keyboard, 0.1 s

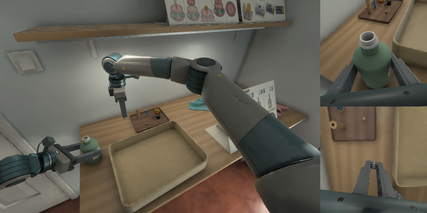R -182 422 513, 0 100 1, 30 2 -96, 16. L -317 520 375, 42 57 70, 86 0 -51, 71. Head -14 36. Camera 585, 0 59 81, 100 0 0

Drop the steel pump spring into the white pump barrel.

R> a16 r4 s17 x3 L> x11
